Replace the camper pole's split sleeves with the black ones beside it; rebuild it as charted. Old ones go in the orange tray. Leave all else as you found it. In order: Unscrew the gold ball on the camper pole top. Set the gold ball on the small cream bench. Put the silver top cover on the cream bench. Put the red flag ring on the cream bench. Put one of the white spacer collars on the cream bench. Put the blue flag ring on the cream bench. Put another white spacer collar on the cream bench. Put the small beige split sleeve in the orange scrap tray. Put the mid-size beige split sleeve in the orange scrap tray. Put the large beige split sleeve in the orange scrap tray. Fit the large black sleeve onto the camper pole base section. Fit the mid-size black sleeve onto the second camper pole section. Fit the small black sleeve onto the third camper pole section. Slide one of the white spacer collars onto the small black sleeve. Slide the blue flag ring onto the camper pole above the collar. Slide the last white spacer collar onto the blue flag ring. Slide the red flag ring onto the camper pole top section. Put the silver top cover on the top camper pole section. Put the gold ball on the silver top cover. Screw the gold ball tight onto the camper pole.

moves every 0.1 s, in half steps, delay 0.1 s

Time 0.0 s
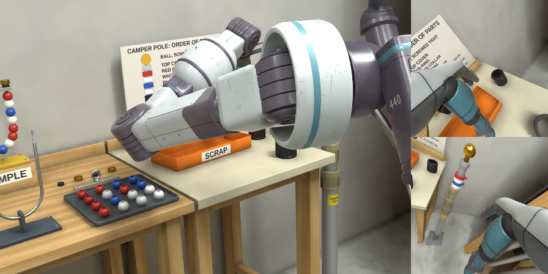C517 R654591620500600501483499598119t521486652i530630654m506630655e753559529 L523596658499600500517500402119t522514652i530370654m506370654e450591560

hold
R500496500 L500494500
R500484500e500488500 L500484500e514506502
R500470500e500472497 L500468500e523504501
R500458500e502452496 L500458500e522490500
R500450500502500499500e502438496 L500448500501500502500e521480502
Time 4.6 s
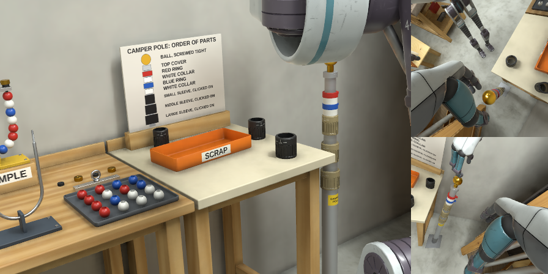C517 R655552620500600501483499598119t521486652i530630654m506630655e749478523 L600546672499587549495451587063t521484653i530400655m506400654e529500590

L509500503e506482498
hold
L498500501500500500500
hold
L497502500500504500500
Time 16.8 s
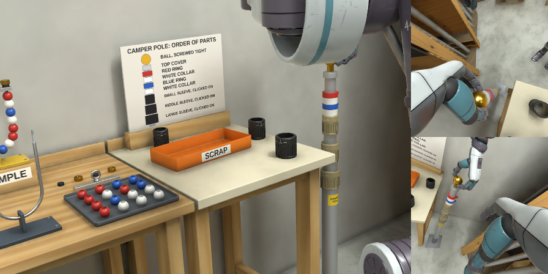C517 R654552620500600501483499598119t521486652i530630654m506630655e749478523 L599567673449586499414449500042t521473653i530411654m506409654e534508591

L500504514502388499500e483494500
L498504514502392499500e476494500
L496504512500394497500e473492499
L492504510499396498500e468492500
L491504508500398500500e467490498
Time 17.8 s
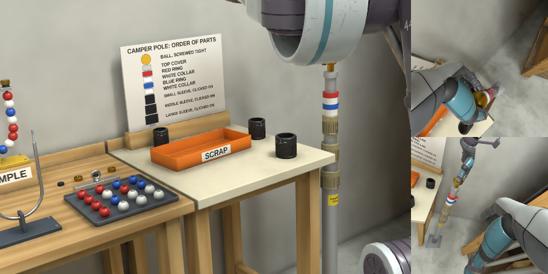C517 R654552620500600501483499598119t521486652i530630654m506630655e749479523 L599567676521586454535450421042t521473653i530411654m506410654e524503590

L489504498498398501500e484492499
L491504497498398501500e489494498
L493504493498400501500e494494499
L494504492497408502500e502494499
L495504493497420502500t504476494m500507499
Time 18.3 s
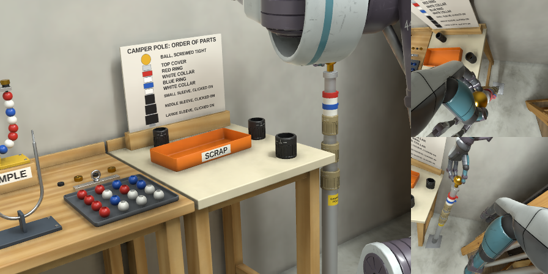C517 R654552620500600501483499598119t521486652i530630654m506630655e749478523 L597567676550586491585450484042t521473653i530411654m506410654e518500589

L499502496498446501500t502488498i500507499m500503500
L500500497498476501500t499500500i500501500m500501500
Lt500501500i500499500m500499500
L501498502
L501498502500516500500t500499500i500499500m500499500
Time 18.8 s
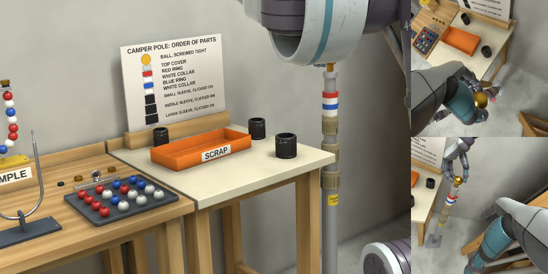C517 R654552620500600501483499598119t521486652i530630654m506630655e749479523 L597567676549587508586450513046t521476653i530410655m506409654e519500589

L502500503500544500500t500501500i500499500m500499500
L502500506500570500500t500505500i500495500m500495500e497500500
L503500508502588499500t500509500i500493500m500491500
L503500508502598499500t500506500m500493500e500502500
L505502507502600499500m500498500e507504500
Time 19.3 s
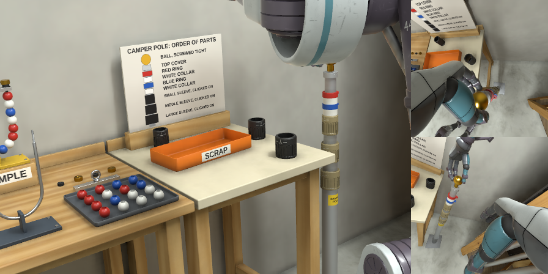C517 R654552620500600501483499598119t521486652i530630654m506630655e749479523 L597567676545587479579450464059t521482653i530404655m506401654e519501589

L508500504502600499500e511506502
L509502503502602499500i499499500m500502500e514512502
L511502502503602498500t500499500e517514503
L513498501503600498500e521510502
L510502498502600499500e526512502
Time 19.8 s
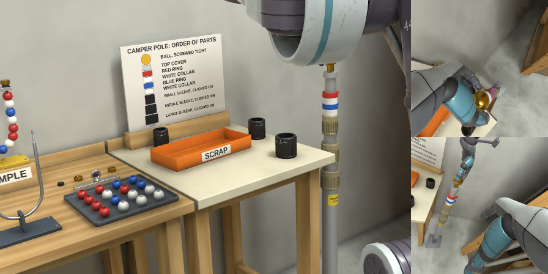C517 R654552620500600501483499598119t521486652i530630654m506630655e749479523 L598567676509586450515450415060t521483653i530402655m506402654e523503590

L509506496502600499500e528516502
L510498498502600499500e529512499
L508498494502602499500e529510499
L508506490502604499500e526514502
L505500489502606499500e520508501
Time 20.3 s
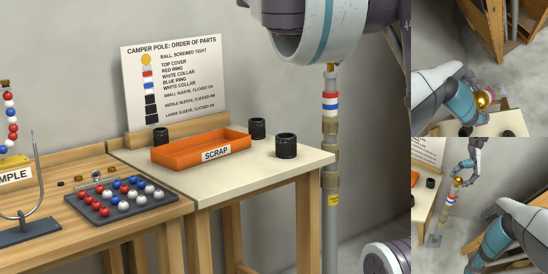C517 R654552620500600501483499598119t521486652i530630654m506630655e749478523 L599567675465587465438450439060t521482653i529402655m506402654e531506591

L504500488500610500500e520508501
L501502487501612502500e514508500
L499500488501610502500e507504500
L495498489500610500500e500502500
L492502489500612500500e491504501
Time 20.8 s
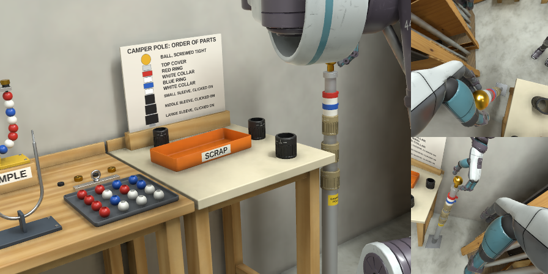C517 R654552620500600501483499598119t521486652i530630654m506630655e749478523 L599567674452587514416450523060t521482653i529402655m506402654e534508591

L490498490501612502500e486500500
L489500491500610503500e483500500
L487500495498610501500t500497500i500503500m500503500e478500500
L486502498500610500500t500493500i500507500m500507500e474498501
L488498501501602502500t500490500i500510500m500509500e474494498
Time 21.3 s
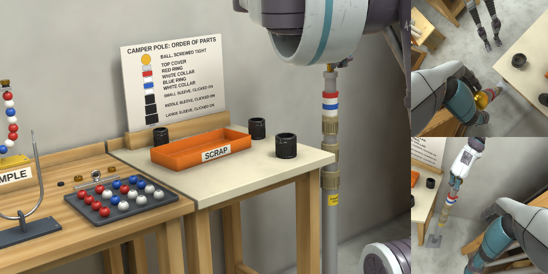C517 R654552620500600501483499598119t521486652i530630654m506630655e749479523 L598567674489587549479450584057t521481653i529403655m506403654e528508591

L490498502501584502500t500499500i500501500m500501500e482494498
L494502502500558503500t501493498i500505499m500502499e489498498
L497500500500528503500t501484497i500509498m500504499
Lt502476495i500515497m500508498
L501500502500500500500
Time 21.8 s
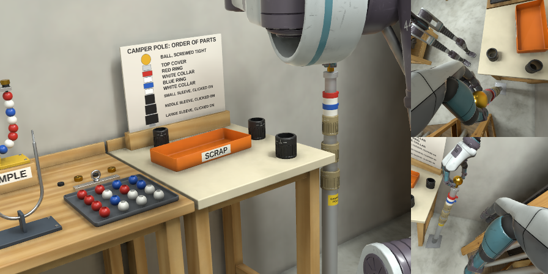C517 R654552620500600501483499598119t521486652i530630654m506630655e749479523 L597567674516587547528450582044t522473653i529410654m505409654e524508590

Lt501477495i500516497m501509498
hold
hold
L502504499500472500500
L505506497500440500500
L509506496498414501500e523504501
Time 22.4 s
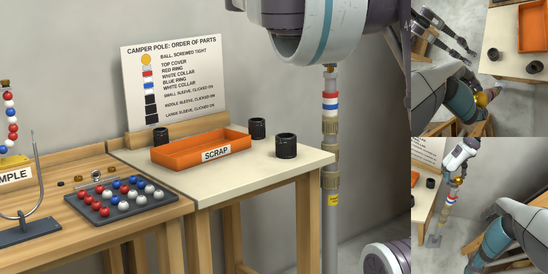C517 R654552620500600501483499598119t521486652i530630654m506630655e749479523 L597567674512586549521450584042t521473653i530411654m506410654e524508590

L510506498497396500500e527502501
L513506501497388500500e527504501
L511506505497388500500e526504502
L509506506497388500500e520504501
L508506509499388498500e514502500
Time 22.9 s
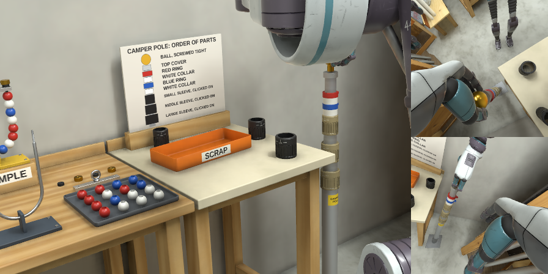C517 R654552620500600501483499598119t521486652i530630654m506630655e749479523 L598567673467586538444450566042t521474653i530412654m506410654e531508591

L508506511499388498500e510500500
L506506513499388498500e503500500
L504506512499388498500e494498502
L500506514499388498500t503476494m500507498e486496500
L498506514500390500500e480496499
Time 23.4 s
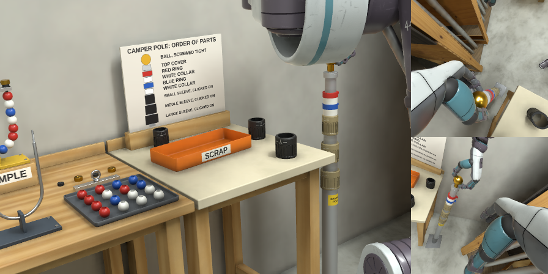C517 R654552620500600501483499598119t521486652i530630654m506630655e749479523 L599567673450586490415449484042t521474653i530412654m506410654e534507591

L495506513502392499500e473494499
L494504512502396499500e467492498
L492504510499398498500e467492498
L490504510500398500500e467490498
L490504507500398500500e466488497
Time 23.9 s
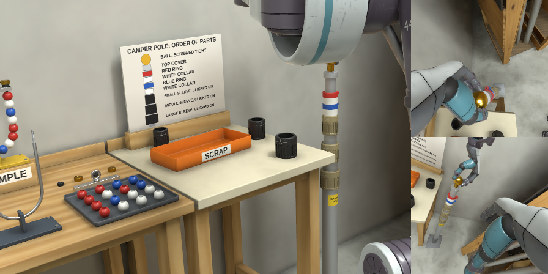C517 R654552620500600501483499598119t521486652i530630654m506630655e749479523 L599567675482586453469449420042t521474653i530412654m506410654e529505590

L489504505500398500500e466488497
L488504501500398500500e472490498
L487504499498398501500e476492497
L489504498498398501500e481490497
L489504495498398501500e484494499
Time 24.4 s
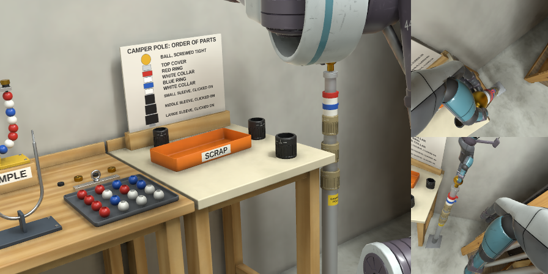C517 R654552620500600501483499598119t521486652i530630654m506630655e749478523 L598567676529587459549450429042t521474653i530412654m506410654e521502590

L491504494498398501500e489494498
L493504493496400501500e497496500
L494504492496412501500t504475495e503498500
L497504492498430501500t503480496i499511498m500505499
L499502496498458501500t501492499i500504499m500502500
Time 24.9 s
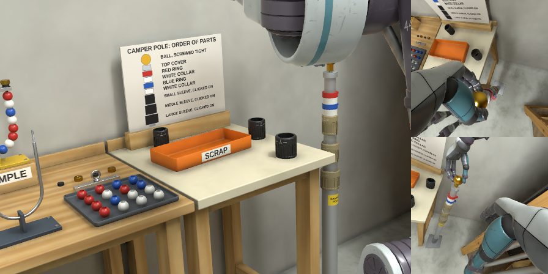C517 R654552620500600501483499598119t521486652i530630654m506630655e749479523 L597567676550586498586450496042t521474653i530412654m506411654e518500589

L500500500t499500500i500499500m500499500
L501500502t500501500
L501500502500504500500m500499500
L501498502500526500500t500500499i500499500m500499500
L501498504500554500500t500502500i500497500m500497500
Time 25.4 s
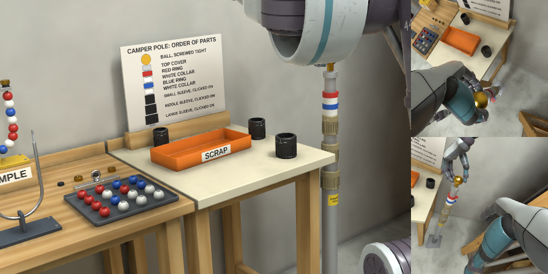C517 R654552620500600501483499598119t521486652i530630654m506630655e749479523 L597567676550587507586450512046t521476653i530410654m506409654e519500589

L502500506500578500500t499506500i500492500m500493500e499498498
L503502508502594499500t500507500m500493500
L506500508502600499500t500504500m500496500
L507502507502600499500e508506501
L509500506503600498500e511502502
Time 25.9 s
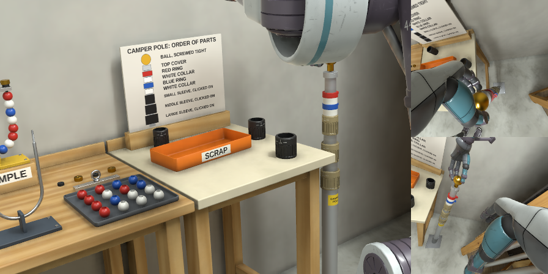C517 R654552620500600501483499598119t521486652i530630654m506630655e749479523 L597567676541586471571450451060t521482653i530402654m505402654e519502589

L509500503503602498500e516508501
L510500500503602498500e519512503
L510502500503600500500e524512503
L510502498503600500500e527514503
L512498496502600499500e528512502
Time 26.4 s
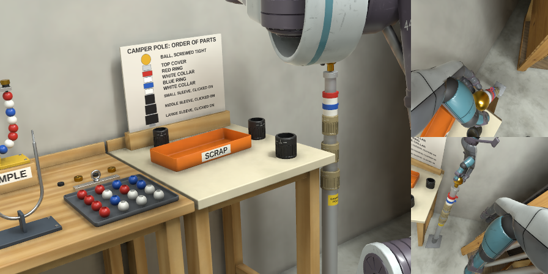C517 R654552620500600501483499598119t521486652i530630654m506630655e749479523 L598567676500586450501450414060t521483653i530402654m505402654e525504590

L511498495502602499500e530510501
L507504493502604499500e528512502
L506500491502604499500e526510502
L505500489500606500500e522510500
L504502488500610500500e517508500
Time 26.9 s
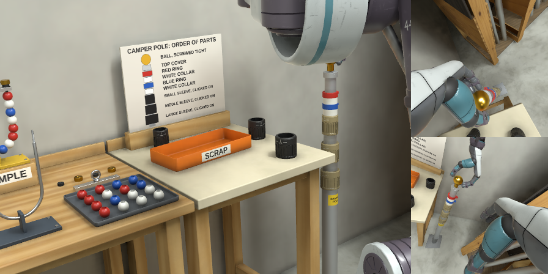C517 R654552620500600501483499598119t521486652i530630654m506630655e749478523 L599567675459587472428450451060t521482653i530402654m505402654e533506591

L499502488500612500500e510506500
L496498488500612500500e504504499
L494500487501610502500e497504500
L492500489501610502500e490502500
L490500490501610502500e485502503
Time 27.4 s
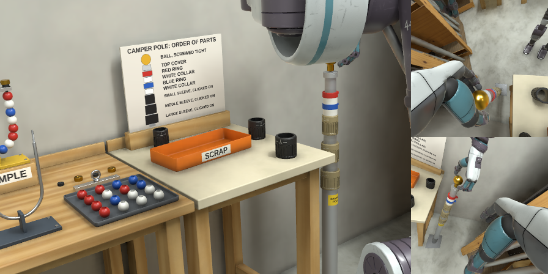C517 R654552620500600501483499598119t521486652i530630654m506630655e749478523 L598567674456587523422450538060t521482653i530402654m505402654e533508591

L488502494498610501500t500497500i500501500e480500499
L486500498500612503500t500494500i500504500m500504500e477496499
L487500499501610502500t500491500i500508500m500507500e474496498
L487500499501596502500t500490500i500510500m500510500e474494498
L490500500500576503500t500497500i500505500m500504500e482494498
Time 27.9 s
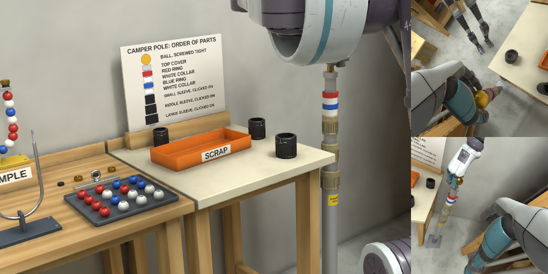C517 R654552620500600501483499598119t521486652i530630654m506630655e749479523 L598567674498586551495449586051t521477653i530406655m505405654e526508590

L496500501498546501500t500502500i499500500m500499500
Lt500493499i500504499m501500500
Lt501483497i500510498m501504499
Lt501475494i500516496m500508498
Lt501477495
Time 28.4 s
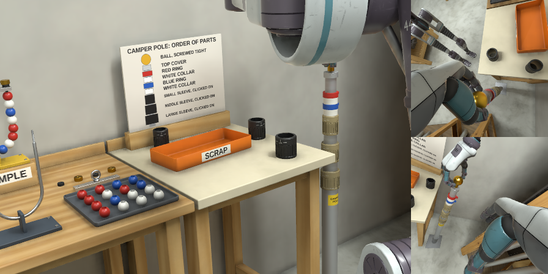C517 R654552620500600501483499598119t521486652i530630654m506630655e749479523 L597567674516587547528450582044t522474653i530410654m506408654e524507590

Lt501477495i499517497m500509498
Lt501478495i499516497
L502502499500478500500t501480495i499514497m501508498
L505504497500448500500t501481496i500513497m501507499
L509506496500420500500t501482496i500512497e518506502
L512504496498400501500i500511498m500506499e524502500
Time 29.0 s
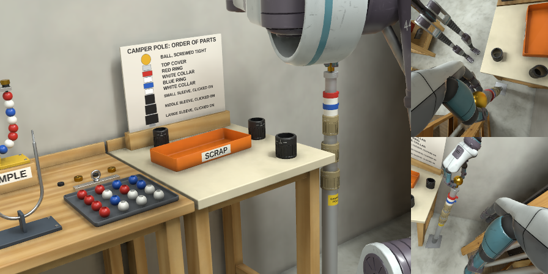C517 R654552620500600501483499598119t521486652i530630654m506630655e749479523 L597567673507587550512450586042t521474653i530412654m506410654e525508590

L513504498497390500500t502482497i499510498m500505499e527504501
L513504501497388500500t502483497e523504501
L511504505500388500500e520502501
L512504506500388500500e516502501
L508504509499388498500i500509498e510500500
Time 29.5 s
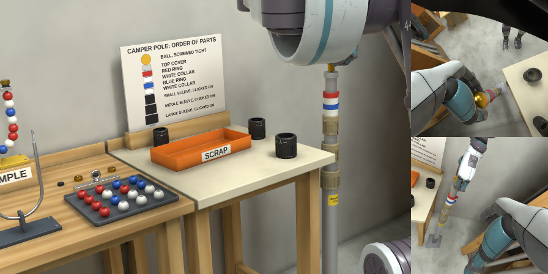C517 R654552620500600500483499598119t521486652i530630654m506630655e749478523 L598567672461586532434449556043t521474653i530412654m506410654e532508591

L507504510499388498500e503498500
L506504513499388498500e497496500
L505504514499390498500e490496500
L500504514500390500500e483494500
L498504514500392500500e477492499
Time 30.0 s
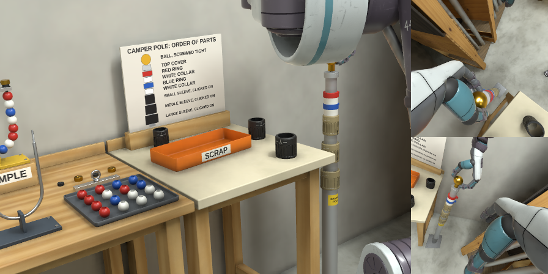C517 R654552620500600501483499598119t521486652i530630654m506630655e749479523 L600567673453586481419449470043t521474653i530412654m506410654e534507591

L496504512502396499500e472492498
L492504510502398499500e467492498
L491504508500398500500e467490498
L490504507500398500500e468490500
L489502505500398500500e470490499
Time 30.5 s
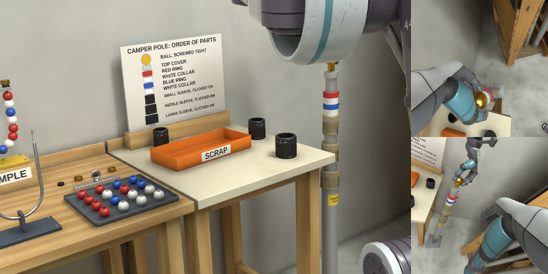C517 R654552620500600501483499598119t521486652i530630654m506630655e749478523 L600567675490586451482450416043t521474653i530412654m506410654e528504590

L488502504498398501500e473488497
L488502501498398501500e479490498
L489502498498400501500e479492498
L489502495498400501500e484490499
L491502494498398501500e489494498
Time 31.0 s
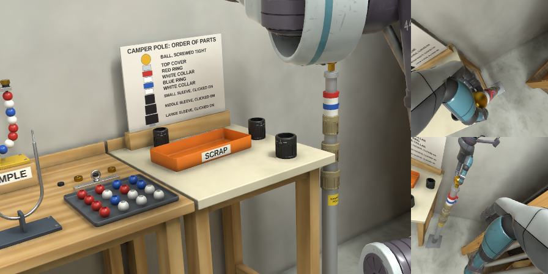C517 R654552620500600501483499598119t521486652i530630654m506630655e749479523 L599567676535587464559450437043t521474653i530412654m506410654e521501590

L490502492498400501500e494496499
L494502492496410501500e502498499
L495502493496424501500e507496500
L498500494498452501500e506498501
L500496497498482501500
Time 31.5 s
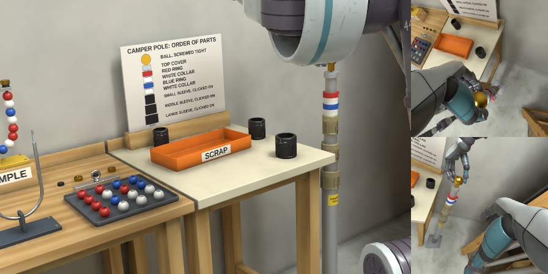C517 R654552620500600501483499598119t521486652i530630654m506630655e749479523 L597567676550586503586449506043t521474653i530412654m506410654e519500589

L502492499
L500490500
L500492500t503484497
L500496500500500500500
hold
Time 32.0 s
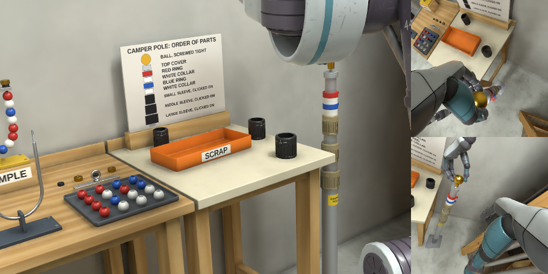C517 R654552620500600501483499598119t521486652i530630654m506630655e749478523 L597565676550587507586450513043t522474653i530412654m506410654e519499589

hold
hold
L497478500
L491458497
L462460490
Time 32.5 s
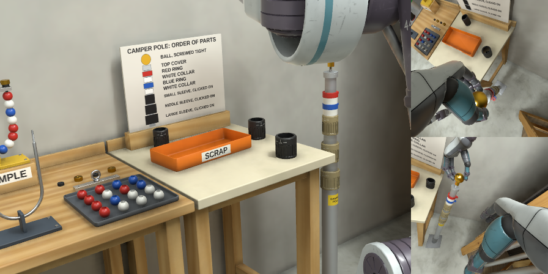C517 R654552620500600501483499598119t521486652i530630654m506630655e749478523 L597562676550587507586450513043t523474653i530412654m506410654e519499589

L430486483e430486488
L404522481e407502482
L397556482e403524480
L410592482e416544481
L426608485e434552482
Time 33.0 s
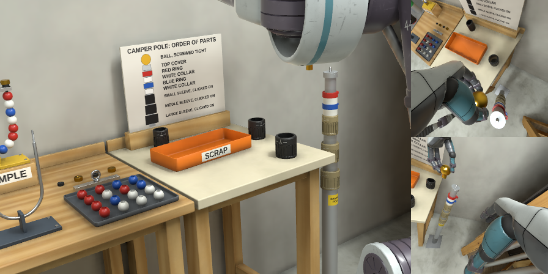C517 R654552620500600501483499598119t521486652i530630654m506630655e749479523 L576567671550587508586450513043t523474653i530412654m506410654e500498585

L438618485e447556483
L439618486t500483497i499509498m500505498e453556484
L436616486e456556482
L439612486e461556483
L452602490e474550487
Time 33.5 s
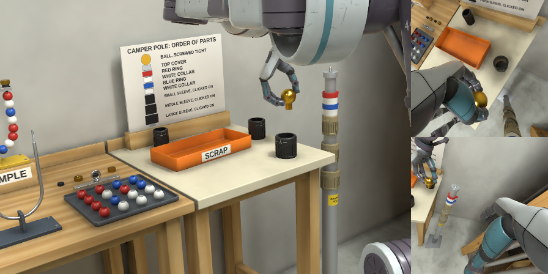C517 R654552620500600501483499598119t521486652i530630654m506630655e749479523 L558599667550586507586450513043t522474653i530411654m505410654e485513580

L465594492e486546490
L481580497e498540494
L491570497e505536497
L498554497e507528500
L499536498
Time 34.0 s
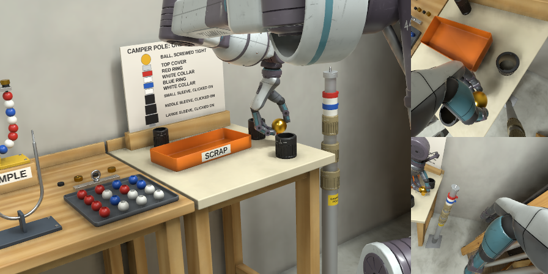C517 R654552620500600501483499598119t521486652i530630654m506630655e749478523 L552622665550586506585450513043t522473653i530411654m505410654e482525578

L500524500
L500520500
L500512500
hold
hold
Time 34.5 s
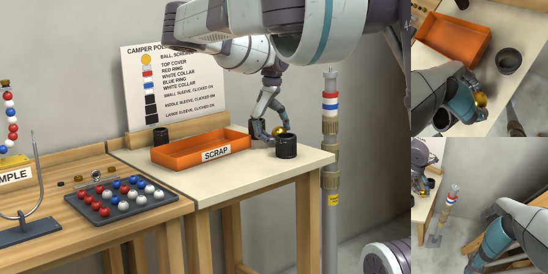C517 R654552620500600501483499598119t521486652i530630654m506630655e749479523 L552627665550586507586450513043t522474653i530411654m505410654e483529578

L500500500t500492498i500505499m500503499
Lt500499500i500501500m500501500
Lt500501500i500499500m500499500
hold
Lt501500500i500499500m500498500
Lt500501500i500499500
Lt500505500i500495500m500495500
